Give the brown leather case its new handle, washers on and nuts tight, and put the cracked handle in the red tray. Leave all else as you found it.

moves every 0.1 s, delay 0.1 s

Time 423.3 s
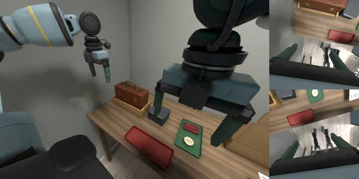C531 R527544285501600500579500439110e584501234 L458544353500600500579500438110e396503310

hold
B504498501
B514495504
B528490508
B540485512
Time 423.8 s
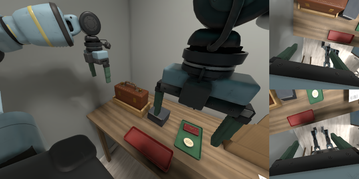C531 R527544285501600501579499439110e585501235 L458544353500600500579500438110e397503311

B549482514
B554480516
B555480516
B551481515
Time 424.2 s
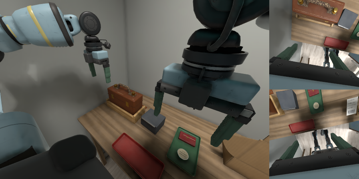C531 R527544285501600500579500439110e584501234 L458544353500600500579500438110e396503310

B544484513
B534487510
B521492506
hold
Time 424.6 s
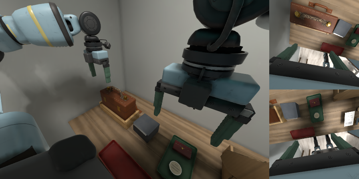C531 R527544285500600500579500439110e583501234 L458544353499600500579500438110e395503309

hold
hold
hold
hold
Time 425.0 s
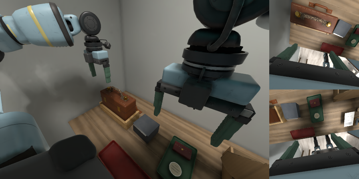C531 R527544285501600500579500439110e585501235 L458544353500600500579500438110e397503310

hold
hold
hold
hold
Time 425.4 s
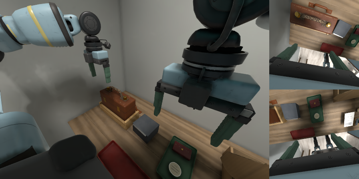C531 R527544285501600500579500439110e584501234 L458544353500600500579500438110e396503310

hold
hold
R500498500e501503503 L500501500
R500494499e502506506 Le499497501
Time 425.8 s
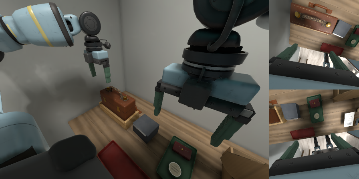C531 R527544285501600500579500439110e584502235 L458544353500600500579500438110e396503310

R500491500e502505507 Le499494501
R500488500e501501506 L500502500e498491501
R499485500e500496504 Le498489501
R499483500501500499500e498492502 Le498486501
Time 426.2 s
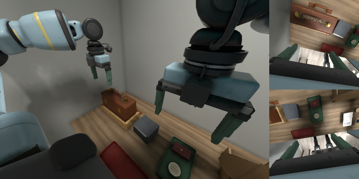C531 R528544287501600500579500439110e586507238 L459549354500600500579500438110e396505311

R500482499e498490501 Le499484501
R500480499e497487500 Le499482501
R500480500e496485499 L500502500e500481500
R500480500e495485498 Le500481500
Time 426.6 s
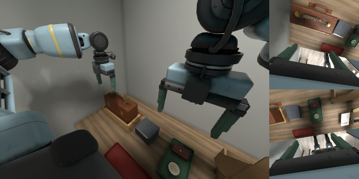C531 R531545291501600501579500439110e588512243 L463560359500600500579500438110e399508316

R500480500e495485496 Le501480500
R500480500e494483495 L500500500500500500500e502478499
R500483500e494485494 Le503479499
R500485500e493488494 L500500500e503481499
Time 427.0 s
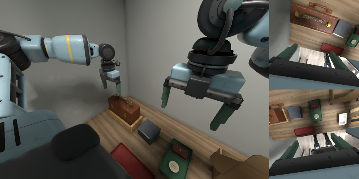C531 R535546296501600501579500439110e590516247 L467570364499600500579500439110e404510321

R500488501e494491495 L500499500e503484498
R501491501e495494496 Le503488498
R502496501e496499498 L499501499e502493499
R500495501500500500500e496499499 L500496500e499494497
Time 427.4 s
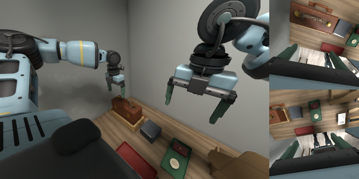C531 R540549302501600501579500439110e592519250 L471577370499600499579500438110e410510326

R500500501499500501500e498503502
L500501500
hold
hold
